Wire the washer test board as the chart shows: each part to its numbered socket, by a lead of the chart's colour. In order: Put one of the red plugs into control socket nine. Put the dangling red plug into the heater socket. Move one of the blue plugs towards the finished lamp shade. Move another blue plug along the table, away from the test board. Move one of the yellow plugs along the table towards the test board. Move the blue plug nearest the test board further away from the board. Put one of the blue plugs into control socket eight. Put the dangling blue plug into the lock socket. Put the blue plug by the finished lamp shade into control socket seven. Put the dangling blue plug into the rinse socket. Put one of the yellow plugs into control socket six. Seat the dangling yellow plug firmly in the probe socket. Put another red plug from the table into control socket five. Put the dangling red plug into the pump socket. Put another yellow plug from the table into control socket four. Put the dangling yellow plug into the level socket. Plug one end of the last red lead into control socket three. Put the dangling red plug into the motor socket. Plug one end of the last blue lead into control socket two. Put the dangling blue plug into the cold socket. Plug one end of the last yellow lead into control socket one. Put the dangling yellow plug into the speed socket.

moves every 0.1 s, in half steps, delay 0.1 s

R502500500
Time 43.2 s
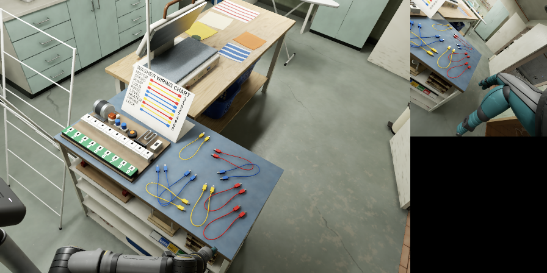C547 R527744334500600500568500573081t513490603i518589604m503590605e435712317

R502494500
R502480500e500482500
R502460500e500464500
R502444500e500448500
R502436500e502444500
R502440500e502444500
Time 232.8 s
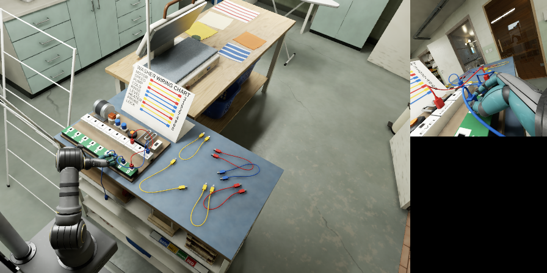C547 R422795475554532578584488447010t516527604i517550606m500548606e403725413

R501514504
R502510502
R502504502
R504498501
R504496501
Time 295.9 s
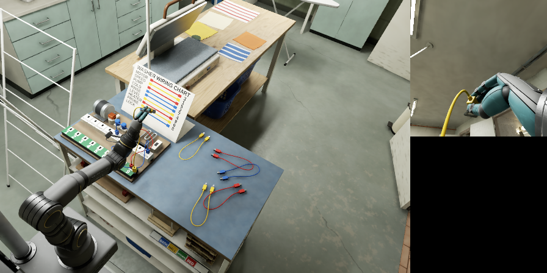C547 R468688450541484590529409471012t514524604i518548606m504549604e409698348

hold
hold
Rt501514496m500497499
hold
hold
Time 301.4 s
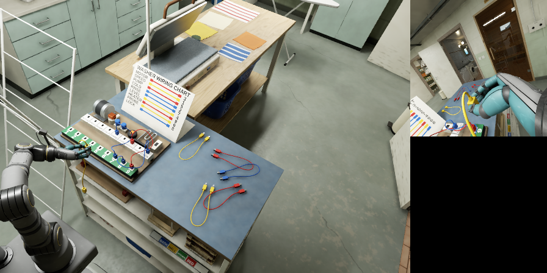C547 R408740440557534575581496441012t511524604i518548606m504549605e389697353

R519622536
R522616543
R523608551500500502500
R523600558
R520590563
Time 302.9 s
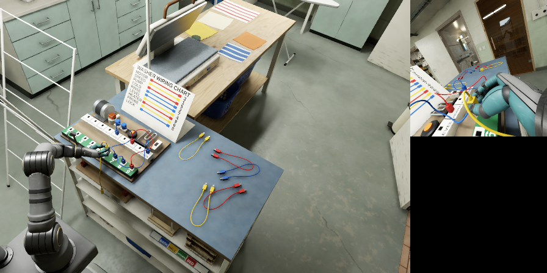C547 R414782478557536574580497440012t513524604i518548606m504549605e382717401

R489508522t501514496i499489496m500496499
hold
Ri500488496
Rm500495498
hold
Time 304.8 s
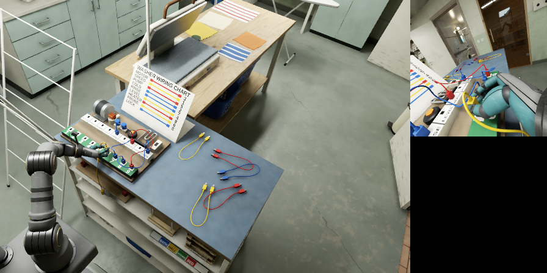C547 R411789482553540575580506441012t511524605i519547606m504549605e382721405

R502508500
R502506500
R502504498
hold
hold
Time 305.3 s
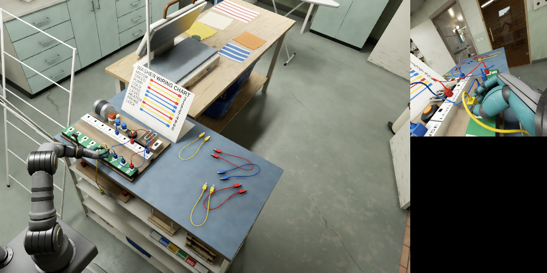C547 R411791482552541575580506440012t511524605i519547606m504549605e382722405

hold
hold
hold
hold
R500506500t502518495i498487495m500494498
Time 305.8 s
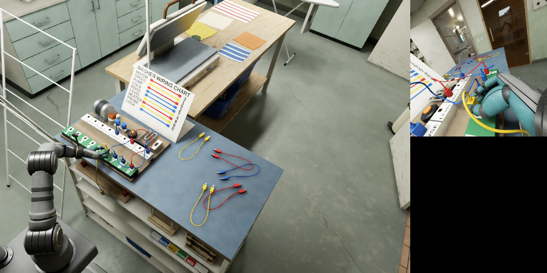C547 R411791482552541575580506441012t512523605i519547606m504549605e382722405

R500514502t503526490i497482492m500491496
R499518504t504528489i497481491
R499522504t505532486i497479489m500489495
R499522504t505535484i497477488m500488494
R497526506t506537481i498474485m501487493
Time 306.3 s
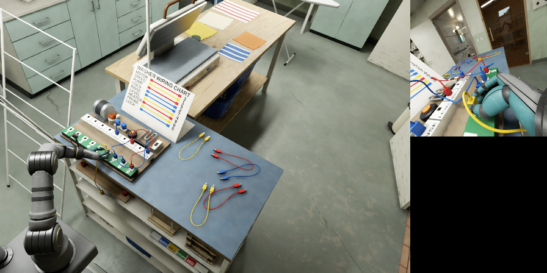C547 R411793482553540575580506440011t512524604i518547606m503549605e382723406

R495524507t505537481
hold
R497514504t505536481
R502512502
R502508500
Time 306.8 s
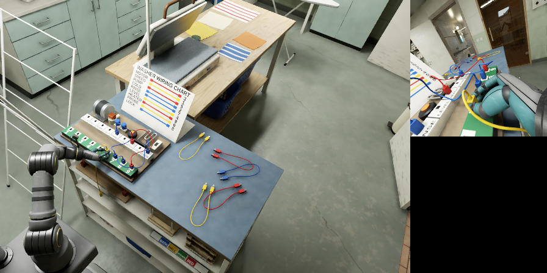C547 R411795482553540575580506440011t513526604i519548606m506550605e382725407

R502504500
R502498500
R502494498
R502494498
R502494498
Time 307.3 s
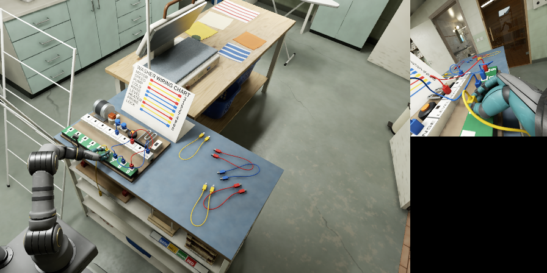C547 R411794482552541575580506440011t513525604i518548606m506549605e382724407

Rt504535483i497474487m498487494
Rt504530487i498477489m498488495
Rt504533485i497475488m500487494
Rt506537482i497472486m501485493
Rt505534484i498476488m501488494
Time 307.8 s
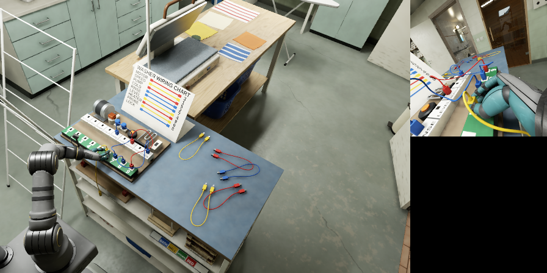C547 R411794482552541575580506440011t512525604i518547606m503549606e382723406

Rt503519493i499490495m501497497
Rt502501499i500508498m501507499
Rt501493500i500514500m500510500
Rt501492500i500513499m500511500
Rt501492500m501507500
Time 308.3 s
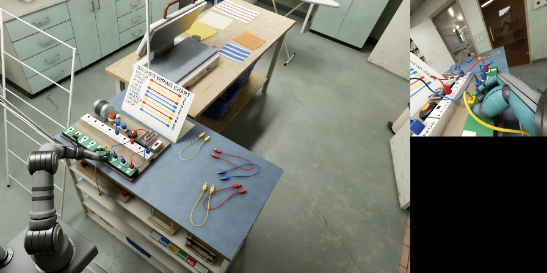C547 R411794482552541575580506441019t512523604i518554605m503555605e382723406

Ri500502499m500502500
hold
hold
hold
R499496494
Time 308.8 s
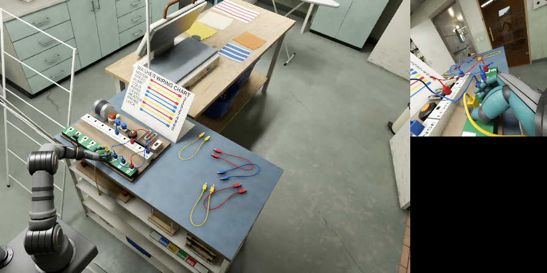C547 R411794482552541575580506440032t513516604i518561605m503561605e382723406

R492488486t500499500
R486476477t500500501
R479462469
R475450460
R470440453t500501500
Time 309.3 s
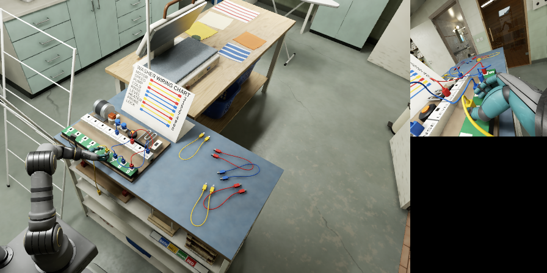C547 R409791479552541575580506441032t513517605i518561605m503561605e382720404

R461442439
R451454425
R443484417498502502500
R444520420495504503500
R452562435491504504500
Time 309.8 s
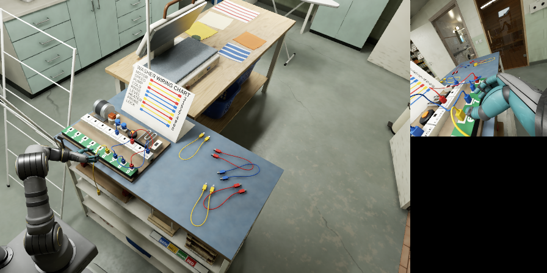C547 R401781467552541575580507441031t513517605i518561605m503561605e381711394

R464604456486504508500
R475634473482504509500
R481652484482504509500
R485660485482502507500
R485664485485498505500
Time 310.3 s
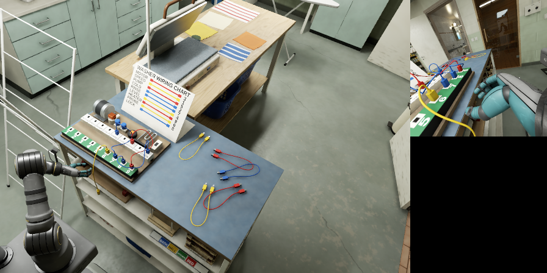C547 R393801457552550570579504438031t513517605i518561605m503561605e376718401

R483664480487494506500
R484664478487492504500
R482658476489490504500
R483652474491488504500
R487632475493486505500
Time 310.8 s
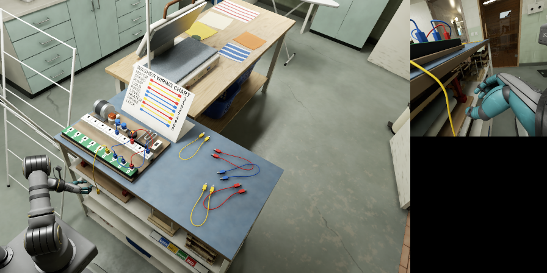C547 R389834454549557566580500440031t513517605i518561605m503561605e370740413

R488608477493486505500
R493578482495490503500
R494552489
R497530493498496502500
hold
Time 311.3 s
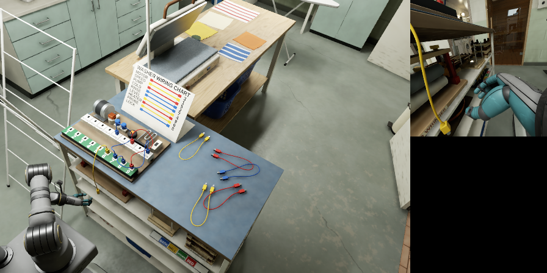C547 R386856450543561567584500446031t513517605i518561605m503561605e366757415

R500506498
hold
hold
hold
R508504510498482502500t499498499i500503500m500503500
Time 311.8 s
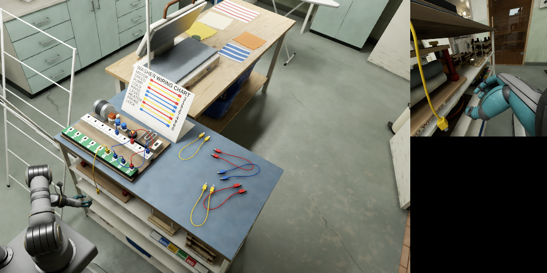C547 R386858449542562567585499447031t513517605i518561605m503561605e365758415

R514512521496464501500t499496499i500504500m500505500
R524520535492444500500t500496500
R528524542490432500500t500498500e493496496
R531528549487424502500e493496496
R531528551487422502500e500500500
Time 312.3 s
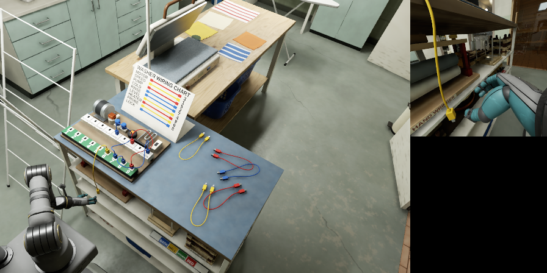C547 R388861455520564574597498475039t513514604i518565605m503565605e365758415

R529530550487424502500e506510503
R525532550489430502500
R517534546491446502500
R510536545494462501500
R503534539496478501500
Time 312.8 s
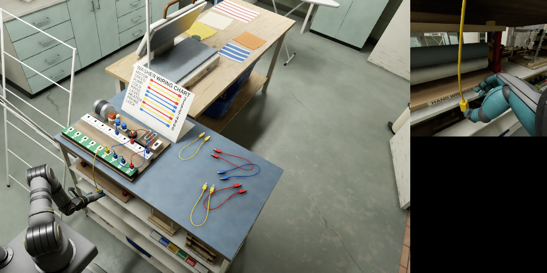C547 R392868465485570570597499522039t513514604i518565605m503566605e366760416

R497532534
R495526526
R496520520
R498512512
hold
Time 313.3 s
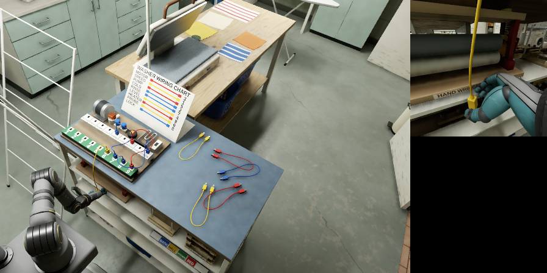C547 R391874471480571568596499529037t513514604i518565605m503562604e368766416

Rm500505502
hold
Rm500507503
Rm500508503
Rm500509503
Rm500510503
R500506508m500511503
R502508513m500511504
R503510515m500512504
Rm500513504
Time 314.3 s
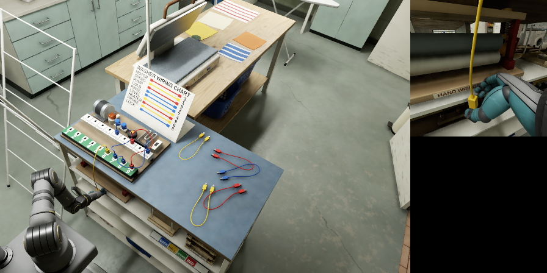C547 R391874471481571568596499528037t513514604i518565605m504561604e368767416

Rm499515504
Rm499517504
Rm499518504
Rm499520504
Rm499521504
Rm499522504
Rt500503500i500498500m499509504
Rt500505500i500496500m500500502
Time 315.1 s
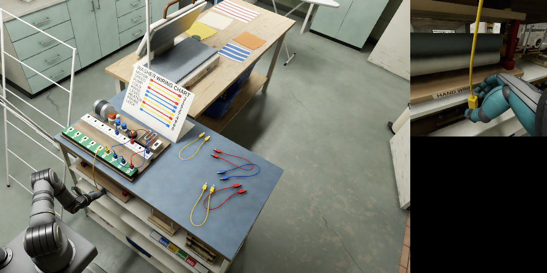C547 R391874471482571568596498528036t513514604i518565605m504560604e368767416

Rm500499502
Rt500504500i500496500m500499502
Rt500504500i500496500m500500502
Rt500504500m499499502
Rt500504500i500497500m499499502
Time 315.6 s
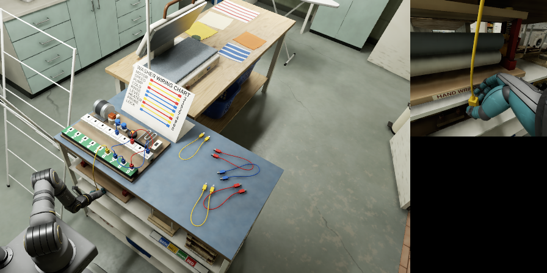C547 R392874472481571568596498528023t513520604i518559605m504552603e368767416

Rt500504500i500497500m499499502
Rt500504500i500497500m500498501
Rt500504500i500497500m500498501
Rt500504500i500497500m500497501
Rt500502500i500497500m499499501
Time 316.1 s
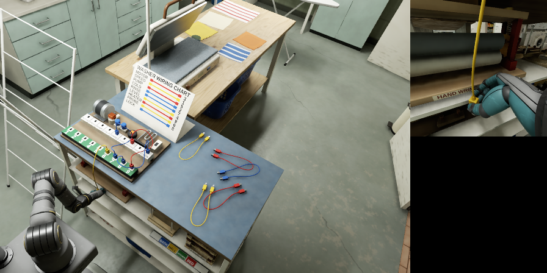C547 R392874473481571568596498529014t513525604i518554605m504549604e369767416

Rt499499500i500497500m499502500
Ri500496500
hold
Ri500496500
Ri500496500m500503501
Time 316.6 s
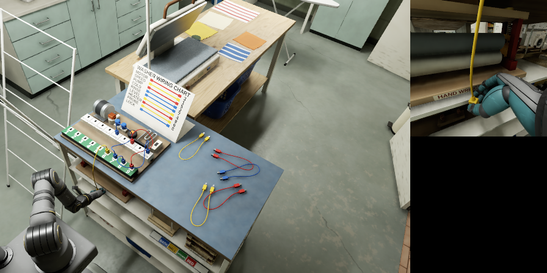C547 R392874473481571568596498529013t512524605i518550605m504550604e369767416

Rt500502500i499500500
Rt501509498i499497499m500500501
Rt502516495i499493497m499498500
Rt502518494i500489496m499496499
Ri500489495m499497499
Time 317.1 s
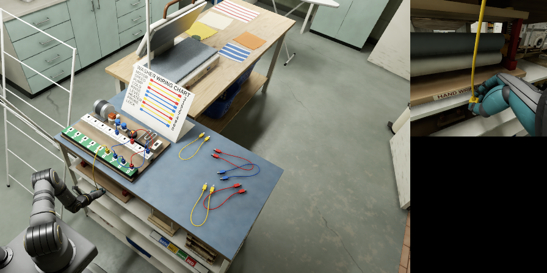C547 R392874473481571568596498529010t512527604i517549605m504550604e369767416

Ri499488495m500496499
hold
Ri499489496
hold
hold
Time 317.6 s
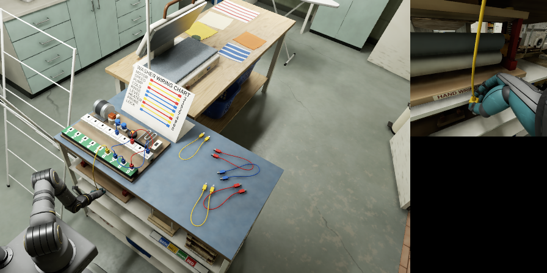C547 R392874473481571568596498529009t512527604i518548605m504549604e369767416

R490500490
R481492474
R467480459500496502500
R461464452500492502500t502511497i499493497m500497499
R451442460497480504500
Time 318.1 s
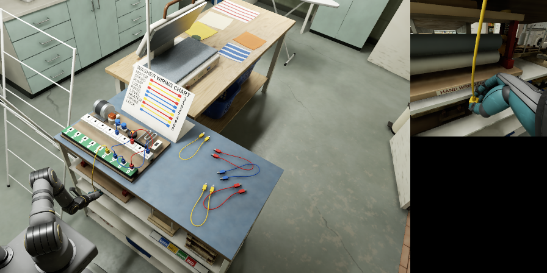C547 R388873469480571567596499530009t512527604i518548605m504550604e367766416

R441422476495468505500t503513496i499492497
R432396495492452509500t503515495i499490496m500496498
R427378506492440509500t503517494i500489496m500495498e513370476
R429364510494434511500e529360467
R433356511496432509500e545362458
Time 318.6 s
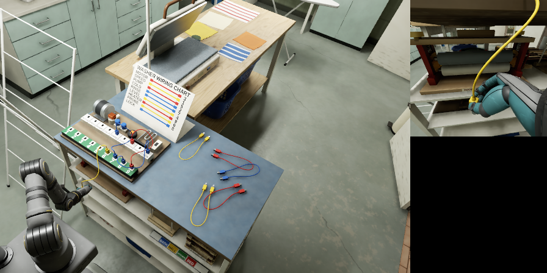C547 R374855465460572556584505555009t512527604i518549605m504549604e365747413

R441350509500432510500e561366451
R453344509504434509500e571374440
R471340511509438508500e578384434
R487338516513444507500e580398426
R510338524516454503500e576414423
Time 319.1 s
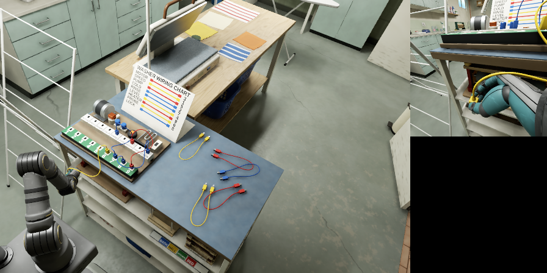C547 R363824467435569533551507586009t513527604i519549605m504550604e376721403

R529342530518462501500e568430424
R552346539520470500500e557444430
R567352544521478498500
R585362547519486498500
R596374549516492499500t502513496i498491496
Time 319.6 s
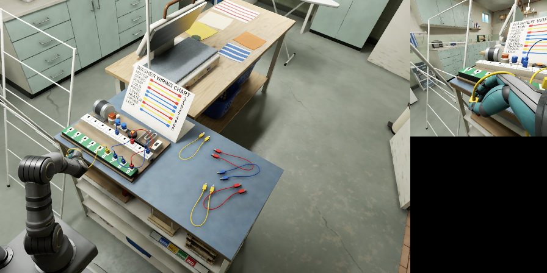C547 R370793473428565525530496595009t513527604i519549605m504550604e389706388

R610390550513498498500t502510497i498492497m500496498
R625406551508502500500
R637426549502508498500t501511497
R647444549498512500500i500492497m500497499
R654462546494516499500
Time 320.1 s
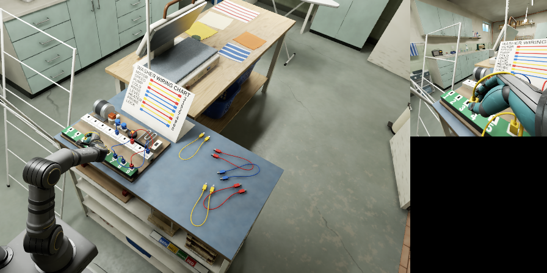C547 R393773483429564530530489595010t513527604i517549605m504549604e395704384

R659476543492518500500
R659486539490522500500
R662494536490524498500
R661500532490526498500
R658504527493528496500t501513496i500492497
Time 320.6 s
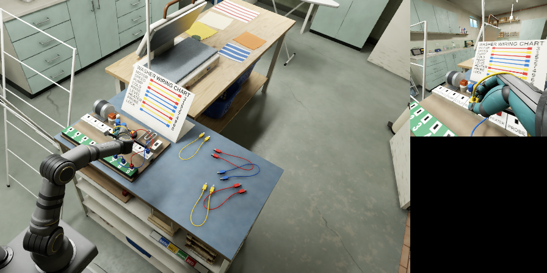C547 R425769492433566535542495591010t513527604i518549605m504549604e403710392

R641514521493526496500t501515495i499490496m500496498
R617522515494522497500t502517494m500495498
R582536510496516497500
R548546505i500489496
R522548502t501511497i500493498m500497499
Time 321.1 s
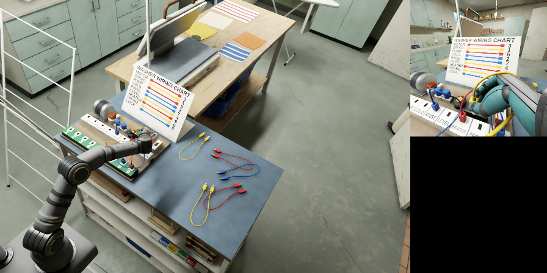C547 R450773496440569541555499583009t512527604i517549605m504549604e412720400

R508544500
R504530499500502500500i500492497m500497498
hold
R500506500
hold
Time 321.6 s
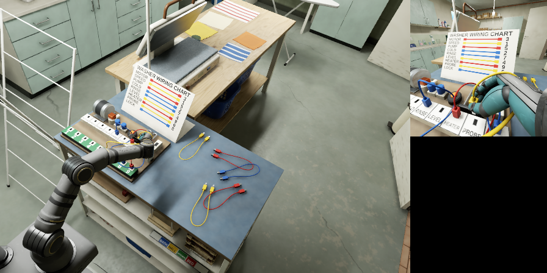C547 R452780496441569542556498582010t512527605i518548605m503549604e414723402

hold
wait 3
R500512498498498500500
R500524498
R500538498496496501500
R500540498496496501500
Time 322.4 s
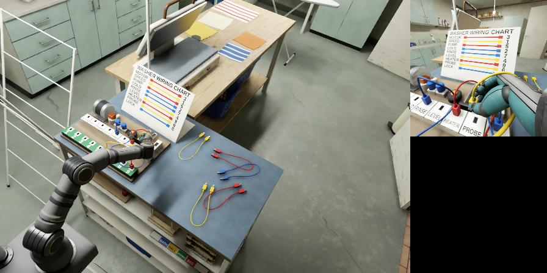C547 R451783496441570541556499583010t512526605i518548605m503549604e414724402

R500538498
R502530498
R502522498t502514496m500498500
R502516498
R500512500
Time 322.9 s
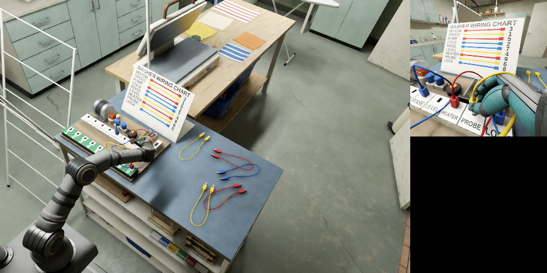C547 R451789496440570539555501584010t512527605i518548605m503550604e416727404

R500510500
hold
hold
hold
R500506498t502516494i499489496m500495498
R499510496t503524490i498484494m500493497
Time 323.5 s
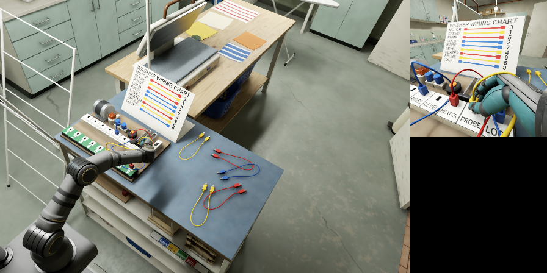C547 R451791496440570539555501584009t512527604i518549605m503550605e416728404

R497514495t504531485i498480491m501490496
R497516495t505533482i498477488m501489495
R497518495t505534481i499476487m501488494
R497516495t505534481i499475487
hold
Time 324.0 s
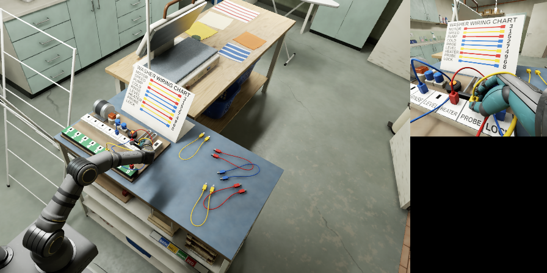C547 R451792495440570539555500584008t513529604i518549605m504550605e416728404

hold
hold
hold
R498514500
R498518500
R498522500
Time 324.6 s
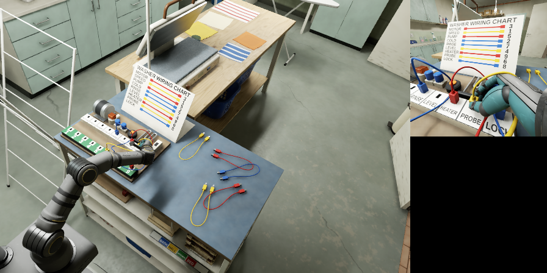C547 R451792495440570539555500584008t513529604i517549605m504550605e416728404

R498524500
R498526500
R496522501
R494520501
R496520499
